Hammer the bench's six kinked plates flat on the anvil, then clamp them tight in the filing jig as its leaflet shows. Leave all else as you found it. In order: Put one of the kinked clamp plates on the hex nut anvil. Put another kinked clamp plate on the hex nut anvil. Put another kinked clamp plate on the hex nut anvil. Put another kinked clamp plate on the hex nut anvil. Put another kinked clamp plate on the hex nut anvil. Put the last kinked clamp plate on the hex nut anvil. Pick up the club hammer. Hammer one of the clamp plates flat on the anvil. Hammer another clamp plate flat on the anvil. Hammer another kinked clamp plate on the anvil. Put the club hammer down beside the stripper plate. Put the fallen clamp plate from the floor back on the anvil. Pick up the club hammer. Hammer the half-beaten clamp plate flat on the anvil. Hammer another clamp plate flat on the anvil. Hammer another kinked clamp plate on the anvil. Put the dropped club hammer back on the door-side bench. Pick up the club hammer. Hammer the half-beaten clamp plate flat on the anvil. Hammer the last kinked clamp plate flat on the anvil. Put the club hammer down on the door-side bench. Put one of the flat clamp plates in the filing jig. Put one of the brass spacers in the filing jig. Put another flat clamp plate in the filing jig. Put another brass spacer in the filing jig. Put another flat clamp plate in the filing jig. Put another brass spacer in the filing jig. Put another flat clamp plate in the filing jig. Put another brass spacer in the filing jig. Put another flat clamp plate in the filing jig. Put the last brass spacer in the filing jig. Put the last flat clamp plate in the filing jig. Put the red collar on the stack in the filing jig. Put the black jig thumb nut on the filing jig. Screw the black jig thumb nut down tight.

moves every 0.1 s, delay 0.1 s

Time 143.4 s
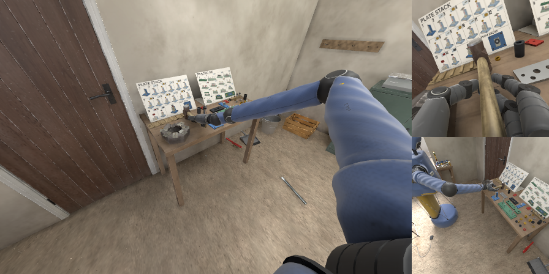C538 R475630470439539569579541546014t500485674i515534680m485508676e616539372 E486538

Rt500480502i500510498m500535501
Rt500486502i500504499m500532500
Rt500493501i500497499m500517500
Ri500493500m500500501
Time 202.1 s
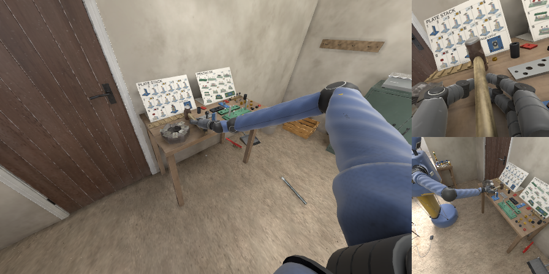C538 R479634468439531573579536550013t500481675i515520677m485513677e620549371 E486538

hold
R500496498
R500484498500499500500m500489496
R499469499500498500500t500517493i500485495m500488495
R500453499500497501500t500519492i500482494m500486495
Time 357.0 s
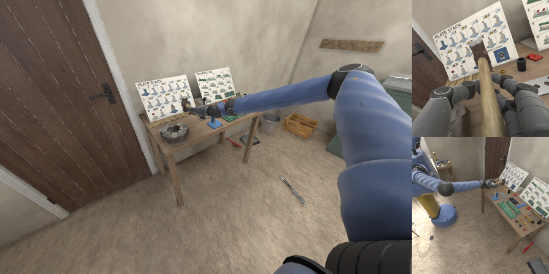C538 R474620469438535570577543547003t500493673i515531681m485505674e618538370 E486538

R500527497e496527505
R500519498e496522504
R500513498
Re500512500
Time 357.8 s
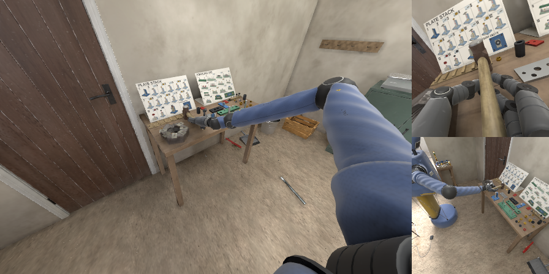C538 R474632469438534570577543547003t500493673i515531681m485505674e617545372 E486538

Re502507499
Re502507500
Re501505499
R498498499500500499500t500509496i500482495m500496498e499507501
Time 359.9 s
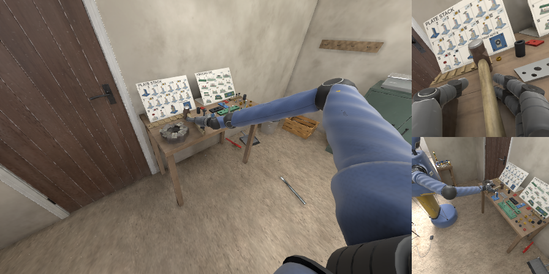C538 R474632470438534570577542547050t500463676i515536678m485536678e617546372 E486538

hold
hold
hold
Rm500498500
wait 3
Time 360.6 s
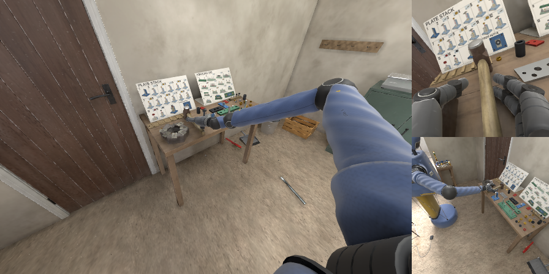C538 R474632470438534570577542547049t500463676i515536678m485535678e617546372 E486538

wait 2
Rm500499500
R501500499
R501500500
Rm500500499
Rm500501500
hold
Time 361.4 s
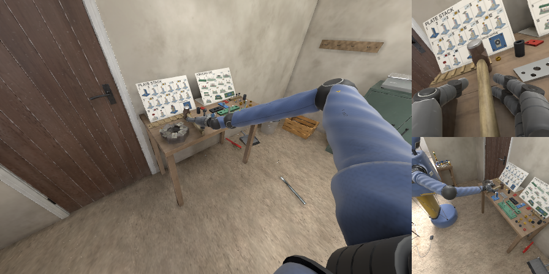C538 R474632470438534570577542547049t500463676i515536678m485535678e617546372 E486538

Rt500501500i500498499m500499500
R502501496502502499500t500503499i500497499m500498499
R504504494505504498500t500501500i500499500m500499500
R505505493506505497500t500505500i500497500m500497500
R504504494505504498500t500500501i500500501m500501501
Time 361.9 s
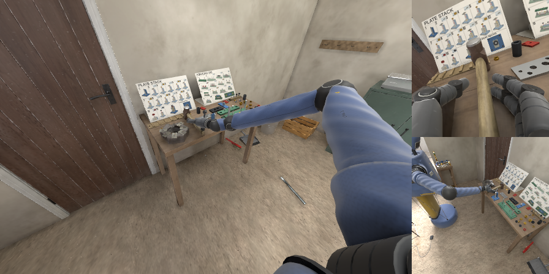C538 R476634468442532575580538546045t500465676i515534678m485533678e617548372 E486538

R503502495503503499500t500505499i500496499m500496499
Rt500499500i500499500m500500501
hold
Rm500501501
Rt500501501i500499501m500498500
Rt500504500i500496500m500494499
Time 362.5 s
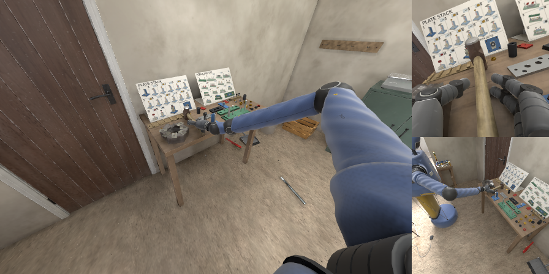C538 R477635468444531577582536545043t500466676i515532678m485532679e617549372 E486538

Rt500505500i500495500
Rt500505500i500494500m500494500
Rt500505500i500495500m500495500
Rt500505500i500495500m500496500
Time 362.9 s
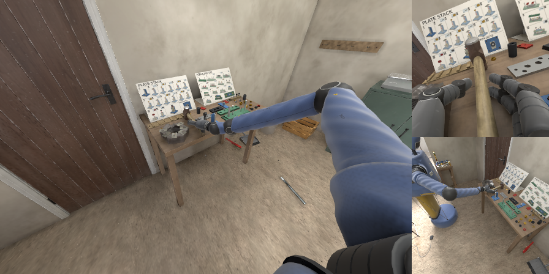C538 R477635468444531577582536545031t500472677i515526678m485526678e617549372 E486538

Rt500505500i500495500m500495500
Rt500505500i500495500m500495500
Rt500505500i500495500m500495500
Rt500505500i500495500m500495500
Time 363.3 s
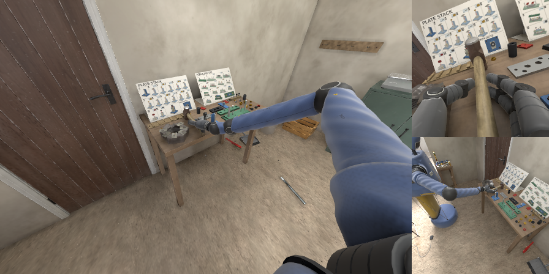C538 R477635468444531577582536545020t500478677i515521678m485521678e617549372 E486538

Rt500501500i500499500m500499500
Rt500503499i500497499m500498499
Rt500506497i500495498m500496498
Rt500508497i500494498m500495498
Rt500507497
Rt500508497i500493497m500494498
hold
Ri500493498
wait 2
Rt500510497i500491497m500493498
Rt500518493i500484494m500487495
Rt500525488i500478491m500481492
Rm500481492
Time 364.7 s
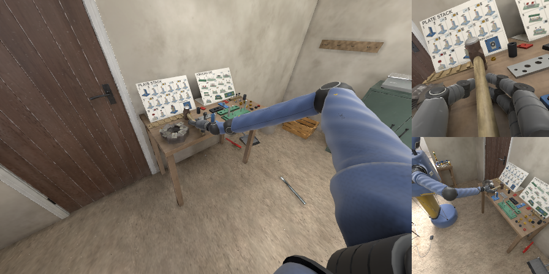C538 R477635468444531577582536545014t500482676i515519678m485517677e617549372 E486538

Rt500524488i500477491
hold
R499496499
R499484499500499500500
R499470499500498500500
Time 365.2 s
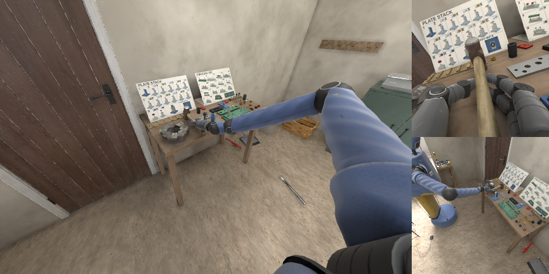C538 R477632468444531577582536545013t500483675i515520678m485516677e617548372 E486538

R500454498500497500500
R499438498502496502500e514473490
R499431491503495503500e515473488
R498436482503494503500e520478485
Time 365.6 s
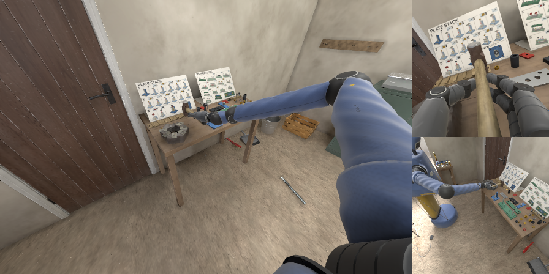C538 R477611465440533572579536549013t500483675i515520678m485516677e623536367 E486538

R499449469503494504500e522486484
R498462457503493504500
R498474449503493504500
R497479446503494504500
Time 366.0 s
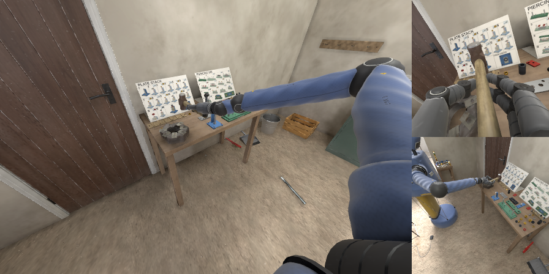C538 R477598447433533567574538555013t500483675i515520678m485516677e633528360 E486538

R498484446503495504500e522508485
R497483446503495504500e522507485
R497484451503495504500e518509487
R497486456503496504500e515510489
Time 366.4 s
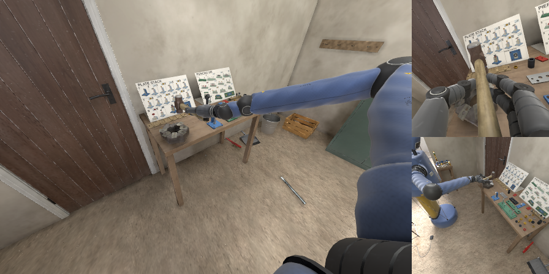C538 R477594429429533563571539559013t500483675i515520678m485516677e640527354 E486538

R497488465503497504500e513510491
R498489473e510510493
R498492484e507511496
Re505512498
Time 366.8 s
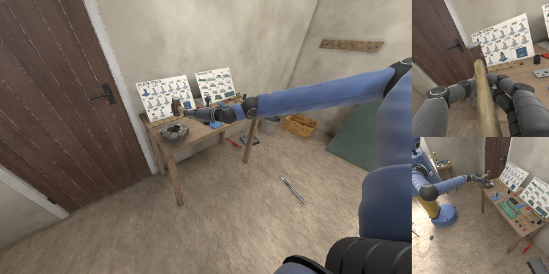C538 R476591417428532561569540561013t500483675i515521678m485516677e643527352 E486538

hold
hold
R499495498505499504500
R499495498505499505500
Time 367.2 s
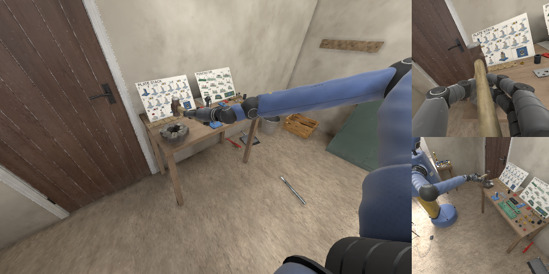C538 R476591417427532561569539561013t500483675i515521679m485516677e643527352 E486538

hold
hold
R498495498504500504500
hold
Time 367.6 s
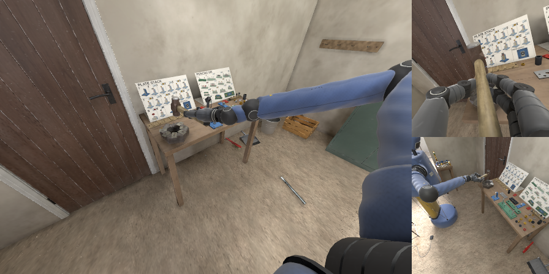C538 R476591418427530561568540562013t500483675i515521679m485516677e644529352 E486538

R500495496504501505500
R501495494504503507500
R509533486499503502500e504516501
R520598477491502493500e499525507
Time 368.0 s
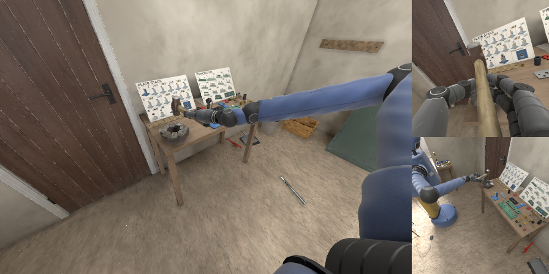C538 R478595416428529564569542559012t500483675i515520678m485516677e644531352 E486538

R514578482e501525505
R492463505507500507500e507502496
R480400516513500513500e507484492
R484420510511500510500e506489494
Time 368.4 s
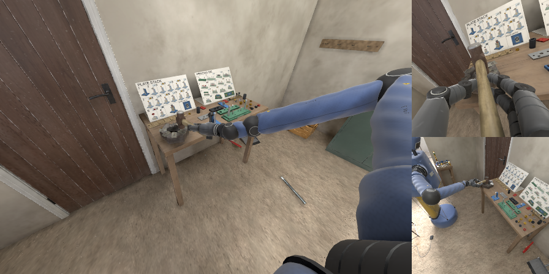C538 R478596415428528564569543558012t500486674i515523679m485517677e643530352 E486538

R501511493501499500500e506512499
R519596482491500491500e501533506
R516577485493500493500e502528504
R492462505507500506500e505502496
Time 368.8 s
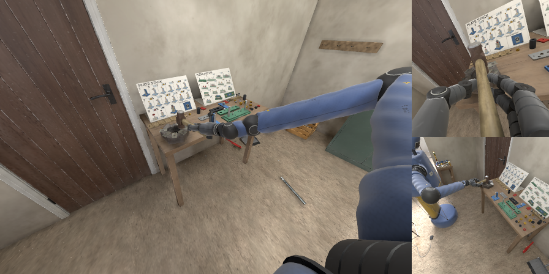C538 R482617411431538561572541556010t500486674i515523679m485515677e643536354 E486538

R479399515513500512500e504483493
R483418510511500510500e505487494
R501509493501499500500e506511498
R520596481491500491500e502533505
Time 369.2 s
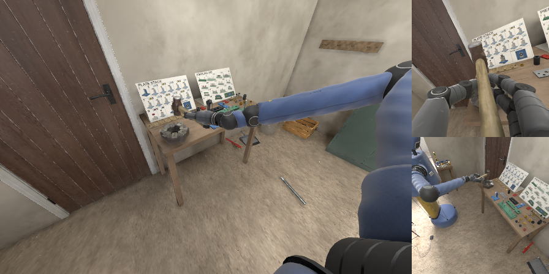C538 R478595415428528564569542559011t500487674i515524680m485516677e644530353 E486538

R516575485e503527504
R492461505507500507500e506500496
R478399515513500513500e506483493
R482417510e506488494
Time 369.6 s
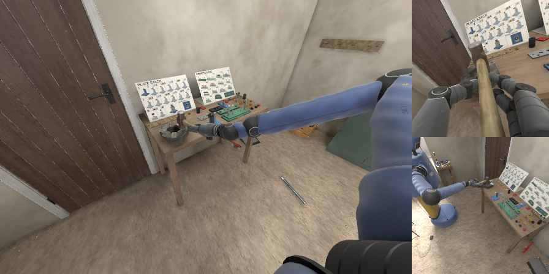C538 R478596415428528564569543558009t500488673i515526680m485514677e643530352 E486538

R494473500e504504498
R500494500e506510498
Re503510499
Re505510499
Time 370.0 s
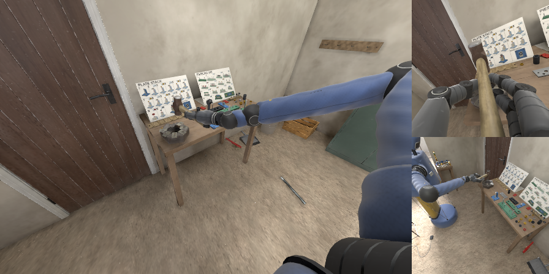C538 R477591416428527564569543559009t500488673i515526680m485514677e644529351 E486538

R497493497505499503500e503510500
Re503511500
Re503512500
Re505512499
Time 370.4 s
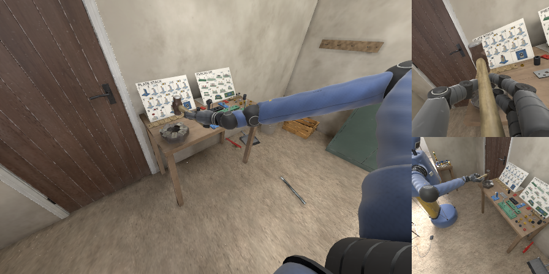C538 R477591416428526564568542560009t500488673i515525680m485514677e644529352 E486538

Re505512499
Re505511499
R492495493503500504500e500511504
R482497483503500505500e492513511
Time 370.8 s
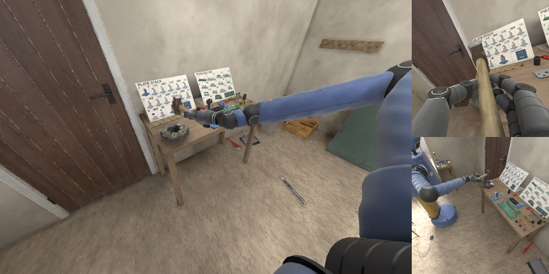C538 R476591415428525564568543560009t500488673i515526680m485514677e643529352 E486538

R473497476503500506500e486514516
R471498474503499506500e483517517
R478497480e489517513
R490495489
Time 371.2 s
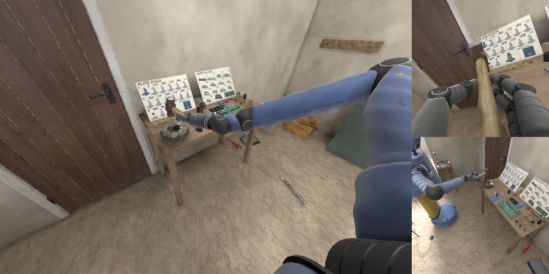C538 R467591406427523564566546560009t500488673i515525680m485514677e636529358 E486538

R505532489499500499500
R520597478491500491500
R516579482
R492464506507499506500
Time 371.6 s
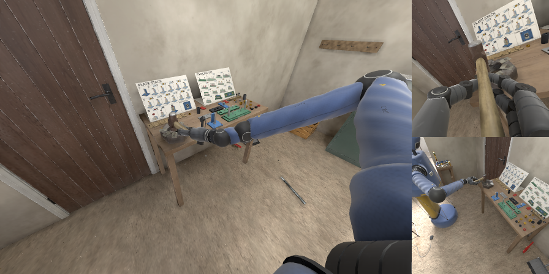C538 R471616401429535561570545555008t500488673i515525680m485512676e636541360 E486538

R478401518514500513500
R483420511
R503513492501500500500
R522597480491500490500
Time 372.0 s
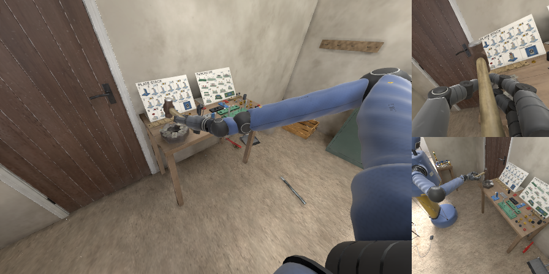C538 R467595405427525564567545559008t500488673i515526680m485512676e637537360 E486538

R518578484493499493500i500472489m500487494
R492462506506499507500e494471501
R477400516513500513500
R478408513
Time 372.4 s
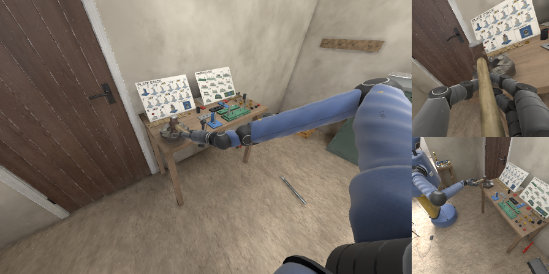C538 R468601404427527563567546558007t500490673i515527680m485512676e635535359 E486538

R498492496503500501500
R522600478491500490500
R519578485493500493500
R493463506507499507500
